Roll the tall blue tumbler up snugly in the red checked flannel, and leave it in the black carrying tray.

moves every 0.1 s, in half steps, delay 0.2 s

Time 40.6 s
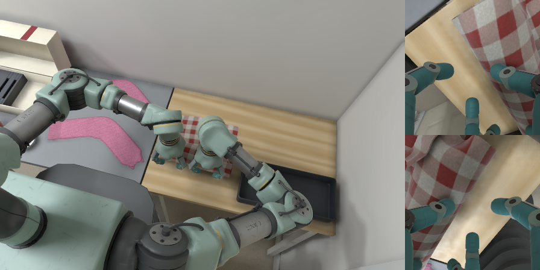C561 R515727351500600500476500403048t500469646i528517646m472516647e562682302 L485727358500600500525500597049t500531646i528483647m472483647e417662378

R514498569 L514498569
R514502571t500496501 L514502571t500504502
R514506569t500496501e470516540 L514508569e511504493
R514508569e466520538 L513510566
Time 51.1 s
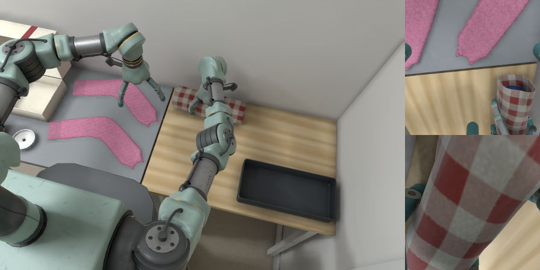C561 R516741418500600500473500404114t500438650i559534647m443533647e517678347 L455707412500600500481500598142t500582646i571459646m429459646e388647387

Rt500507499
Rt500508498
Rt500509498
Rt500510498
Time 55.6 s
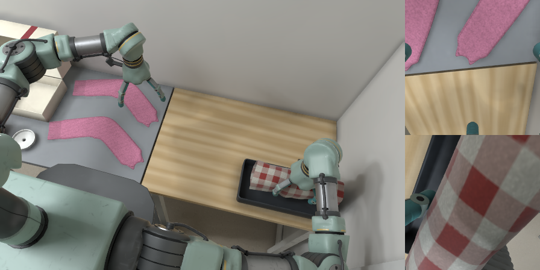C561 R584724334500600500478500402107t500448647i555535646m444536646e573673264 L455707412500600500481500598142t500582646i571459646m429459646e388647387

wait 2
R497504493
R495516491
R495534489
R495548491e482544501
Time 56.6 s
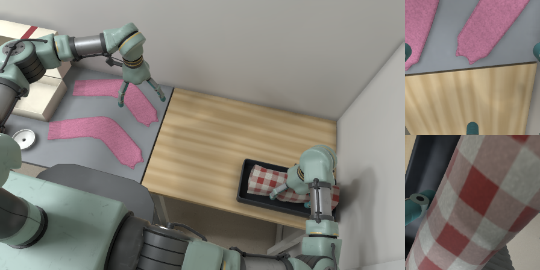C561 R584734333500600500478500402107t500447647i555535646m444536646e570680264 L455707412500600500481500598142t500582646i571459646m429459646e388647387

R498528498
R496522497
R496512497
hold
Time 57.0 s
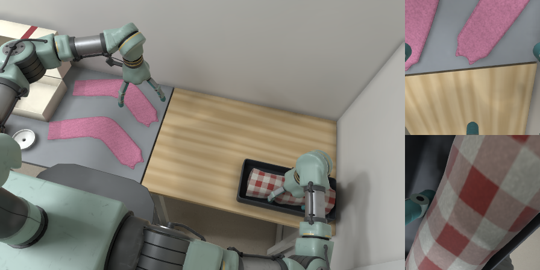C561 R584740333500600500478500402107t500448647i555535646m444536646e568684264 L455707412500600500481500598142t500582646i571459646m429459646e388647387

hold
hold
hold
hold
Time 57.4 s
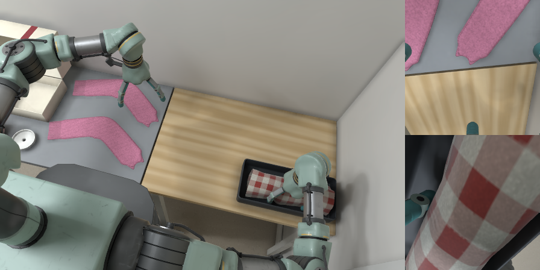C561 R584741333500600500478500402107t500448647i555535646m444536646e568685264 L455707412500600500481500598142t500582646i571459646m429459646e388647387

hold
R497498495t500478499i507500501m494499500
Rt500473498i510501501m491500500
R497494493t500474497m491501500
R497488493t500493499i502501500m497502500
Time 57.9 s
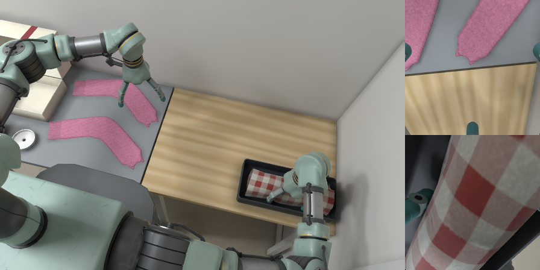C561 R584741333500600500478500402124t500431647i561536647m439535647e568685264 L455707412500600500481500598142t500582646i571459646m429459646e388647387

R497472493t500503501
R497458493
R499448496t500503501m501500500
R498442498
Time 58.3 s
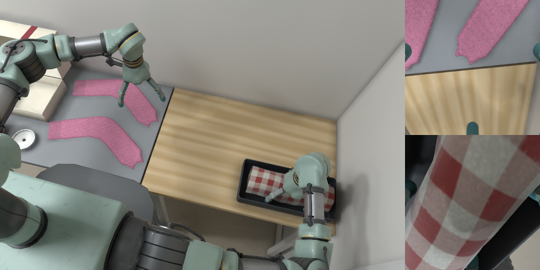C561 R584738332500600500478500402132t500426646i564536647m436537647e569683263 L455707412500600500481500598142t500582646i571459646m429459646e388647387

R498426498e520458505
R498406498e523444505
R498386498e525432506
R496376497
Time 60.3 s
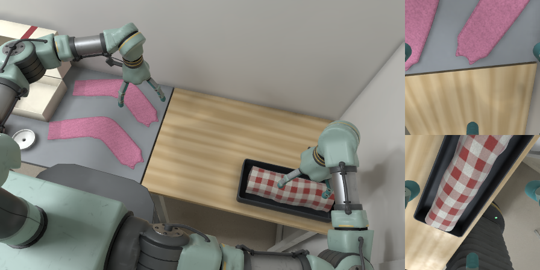C561 R584700332500600500478500402131t500427647i563536647m437537647e578657263 L455707412500600500481500598142t500582646i571459646m429459646e388647387

hold
hold
hold
hold
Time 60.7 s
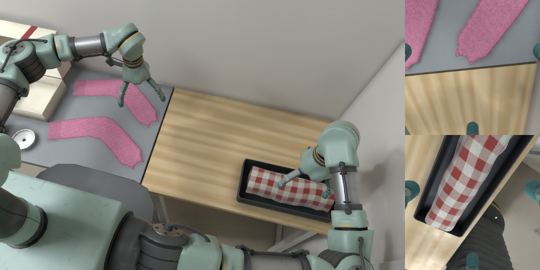C561 R584700332500600500478500402131t500427647i563536647m437537647e578657263 L455707412500600500481500598142t500582646i571459646m429459646e388647387

done
